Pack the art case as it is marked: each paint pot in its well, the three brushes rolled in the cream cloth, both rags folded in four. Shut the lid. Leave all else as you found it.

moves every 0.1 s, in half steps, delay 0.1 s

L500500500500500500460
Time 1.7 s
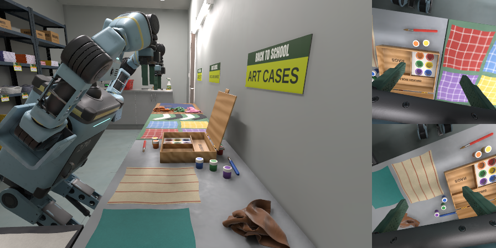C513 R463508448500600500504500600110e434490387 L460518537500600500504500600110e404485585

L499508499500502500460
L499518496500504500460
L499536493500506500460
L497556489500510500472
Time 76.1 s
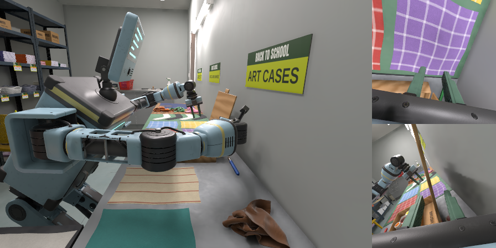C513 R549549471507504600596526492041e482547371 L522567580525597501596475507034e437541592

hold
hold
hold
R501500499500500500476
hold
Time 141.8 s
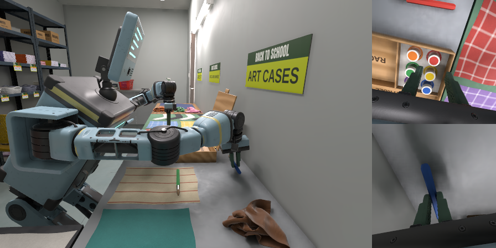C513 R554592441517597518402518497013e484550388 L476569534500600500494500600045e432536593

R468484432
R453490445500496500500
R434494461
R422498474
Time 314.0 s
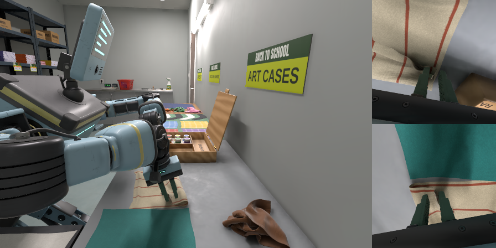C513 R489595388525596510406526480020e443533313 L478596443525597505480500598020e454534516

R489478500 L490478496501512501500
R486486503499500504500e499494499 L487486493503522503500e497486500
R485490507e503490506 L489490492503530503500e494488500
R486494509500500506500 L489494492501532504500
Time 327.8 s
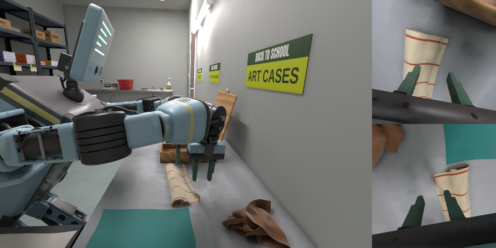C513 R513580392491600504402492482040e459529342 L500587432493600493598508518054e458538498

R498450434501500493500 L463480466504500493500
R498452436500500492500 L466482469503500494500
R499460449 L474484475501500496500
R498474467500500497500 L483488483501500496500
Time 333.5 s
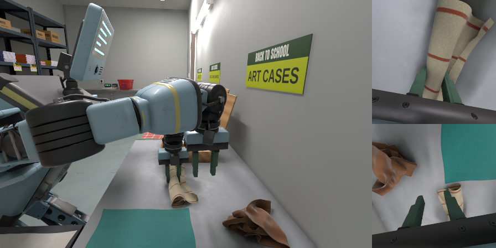C513 R512567375499600505402500481040e451523327 L489599419500600500598500520029e458541489

L501498499
L501494499
L500486500500502500500
L500476500
L501470501500500500497
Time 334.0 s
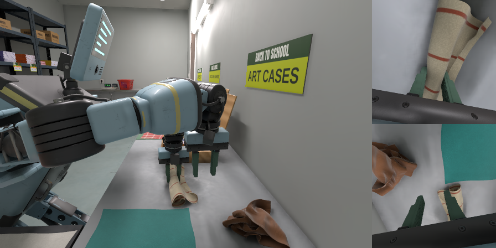C513 R512567375499600505402500481040e451523327 L490598419500600500598500519028e458541489

L501468501
L500464503501500501497
L501460504e497474497
L506456508500502500497e496468504
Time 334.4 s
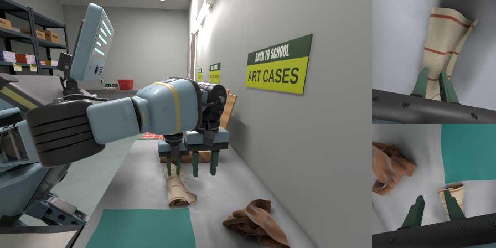C513 R512567375499600505402500481040e451523327 L490590419499600500598501519022e458537489

L507450513
L509456514
L506480508
hold
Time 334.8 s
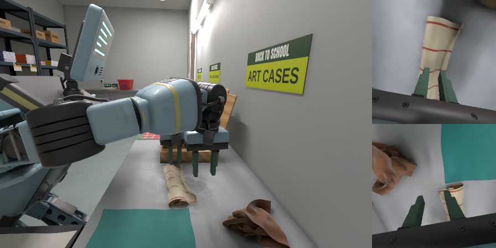C513 R512567375499600505402500481040e451523328 L491580421499600500598501519019e457531490

hold
R490508507500500500526 L499500499499500499539
R479518516 L499502499497500500500
R466530526503500500500 L496504499496500499500
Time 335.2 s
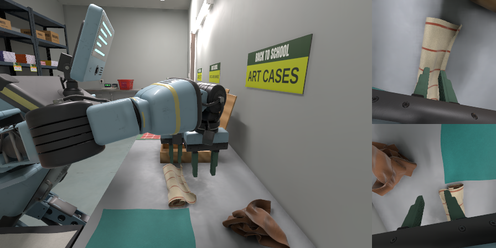C513 R512568375499600505402500482048e450523327 L491580422500600499598500518021e457531490

R455540534506500500500 L494506497494498497500
R450544537504500501500 L494506497493498499500
R448546539504500501500 L494506497494500500500
R452546537504498501500e497510492 L494506497494500500500
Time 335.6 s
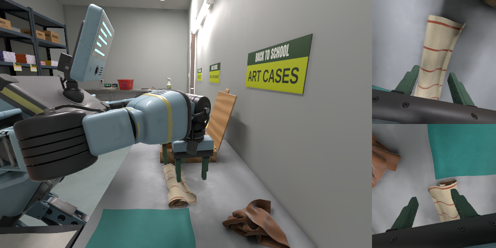C513 R502576382499600508402500482066e449527323 L490581421501600495598500519058e457532493

R457546536 L496506496496498499500
R469544531503500500500 L493510496496500499500
R483544526 L493512496
R495542514501500501500 L497510497
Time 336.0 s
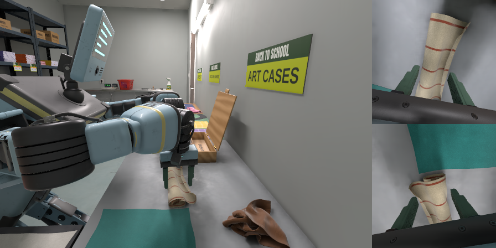C513 R493586390499600510402500481066e449530322 L489583420502600492598500520058e457534495

R499536507 L499510499
R500532503 L500508500
R500530500 L499506501
R500524500 L500504500
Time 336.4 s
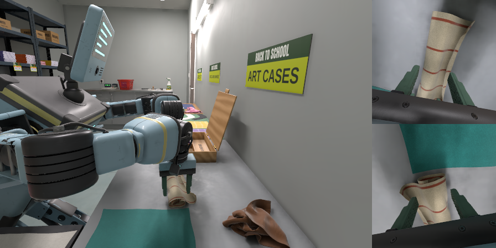C513 R492594392498599510402500481066e450534322 L488585420502600491598500519058e457535495

R500514500 L500504500
R500508500
hold
hold
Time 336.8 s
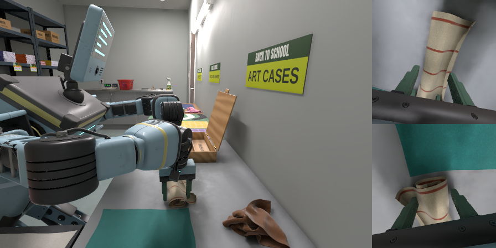C513 R492598392498599510402500481066e450536322 L488586420502600491598500519058e458536495

hold
R500498500500500500497
hold
R500500500500500500497
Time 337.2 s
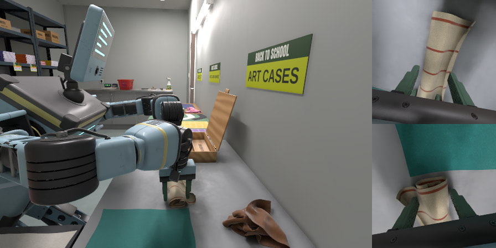C513 R492598392498599510402500481063e450536322 L488585420502600491598500519058e458536495

hold
R500500500500500500497
hold
R500500500500500500497
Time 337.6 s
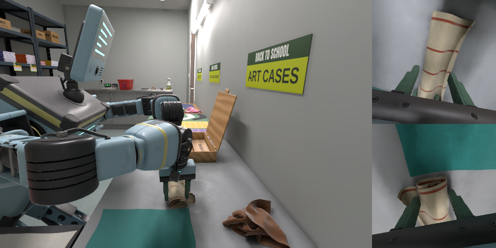C513 R492598392498599510402500481057e450536322 L488585420502600491598500519058e458536495

hold
R500500500500500500497
hold
R500500500500500500497
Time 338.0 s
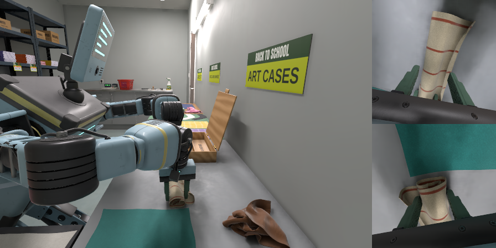C513 R492598392498599510402500481051e450536322 L488585420502600491598500519058e458536495

hold
R500500500500500500497
hold
R500500500500500500497
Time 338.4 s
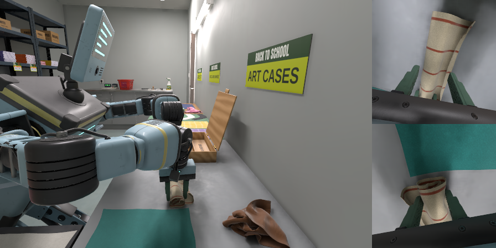C513 R492598392498599510402500481045e450536322 L488585420502600491598500519058e458536495

hold
R500500500500500500497
hold
R500500500500500500497
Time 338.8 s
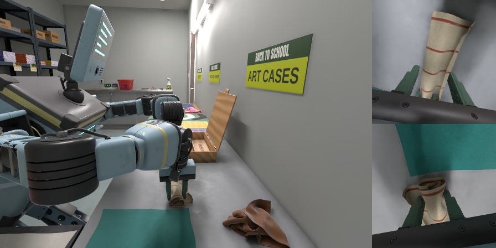C513 R492598392498599510402500481039e450536322 L488585420502600491598500519058e458536495

hold
R500500500500500500497
hold
R500500500500500500497
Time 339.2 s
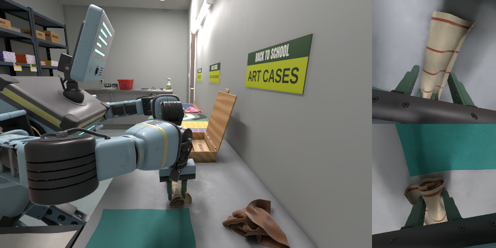C513 R492598392498599510402500481033e450536322 L488585420502600491598500519058e458536495

hold
R500502500500500500497
Re499492499
R500500500500500500497
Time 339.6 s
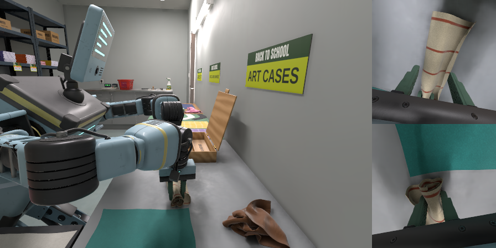C513 R492598392498599510402500481027e450536322 L488585420502600491598500519058e458536495

hold
R500500500500500500497
hold
R500500500500500500497
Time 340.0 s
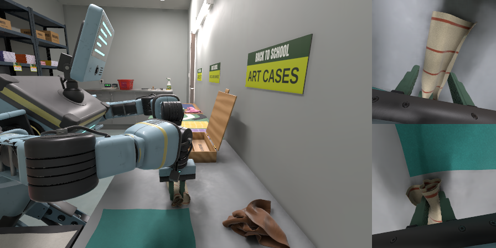C513 R492598392498599510402500481021e450535322 L488586420502600491598500519058e457535495

hold
R500500500500500500497
hold
R500500500500500500497
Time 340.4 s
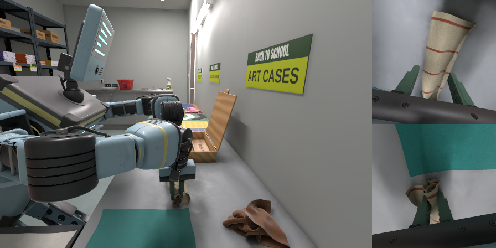C513 R492598392498599510402500481015e450535322 L488585420502600491598500519058e457535495

hold
R500500500500500500497
hold
R500500500500500500497
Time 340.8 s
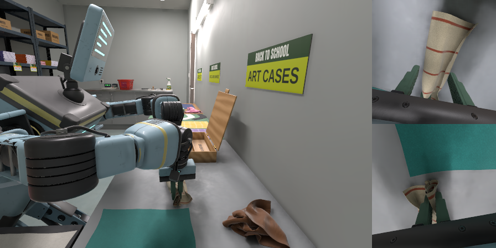C513 R492598392498599510402500481009e450535322 L488585420502600491598500519058e457535495

hold
hold
hold
R500502500500500500497
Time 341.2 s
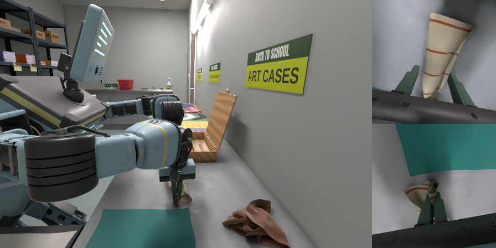C513 R492598392498599510402500481004e450535322 L488585420502600491598500519058e457535495

hold
hold
R500502500500500500506
R500500500
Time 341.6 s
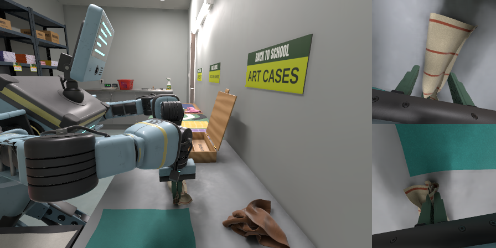C513 R492598392498599511402500481003e450535322 L488585420502600491598500519058e457535495

R500496500
R500490500
R500484500
R500480500
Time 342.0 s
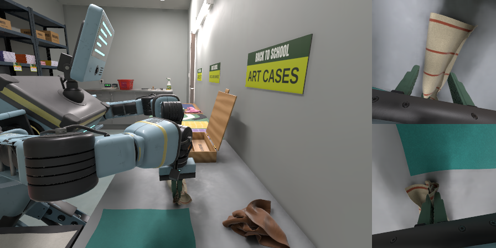C513 R492597392498599511402500481004e450534322 L488585420502600491598500519058e457535495

R500476500
R500476500
R500478503
R500480503
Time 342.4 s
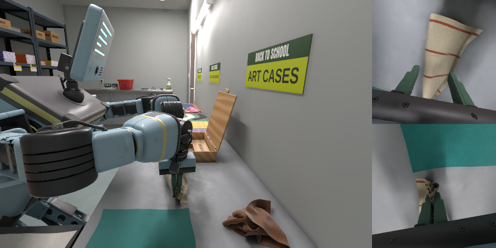C513 R492592392498599511402500481004e450532322 L488585420502600491598500519058e457535495

R500486500
R500492500
hold
hold
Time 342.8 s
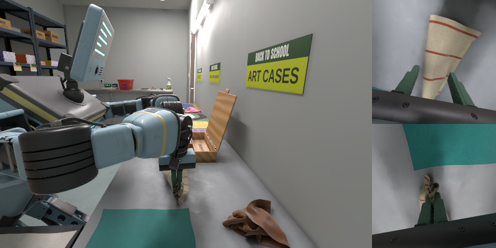C513 R492589392498599510402500481004e450531322 L488585420502600491598500519058e457535495

hold
L503502500499500499530
L504502499
L507504499497502500500
L508506497497502500500
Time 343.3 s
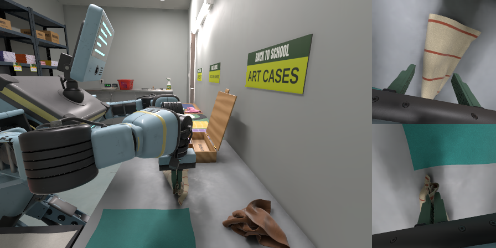C513 R492589392498599510402500481004e450531323 L489586420502600491598500519081e458536496

L510510498496502499500
L507514499
L506520500
L501526499
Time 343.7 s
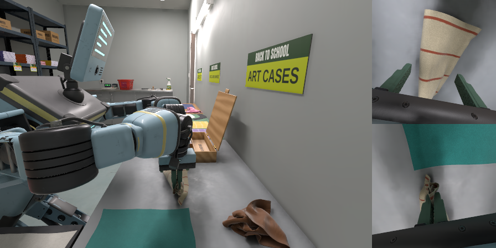C513 R492589392498599510402500481004e450531323 L491588420502599488598500518088e458538496

L500528500
L500528500
L500528500e500510503
L500526500e500510503
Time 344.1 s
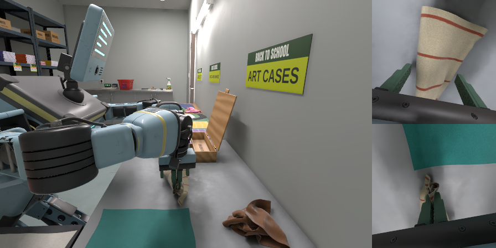C513 R492589392498599510402500481004e450531323 L491595420502599488598500518088e458541496

L500520500e500510503
L500514500e500506500
L500508500e500502500
hold
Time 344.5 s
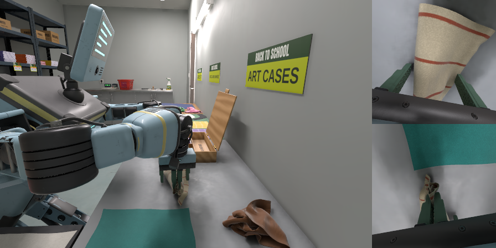C513 R492589392498599510402500481004e450531323 L491599420503599488598499518088e458543496

hold
hold
L500500500500500500496
L499500499
L497500500499502501496
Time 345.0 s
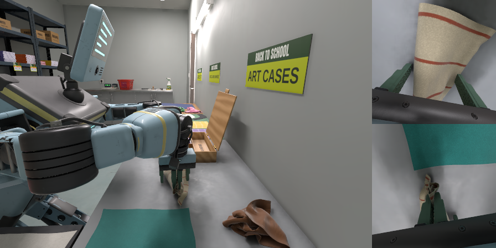C513 R492589392498599510402500481004e450531323 L491599420503599488598500518085e458543496

L494500500
L496500501500500500496
L496498499
L496498499500500500496
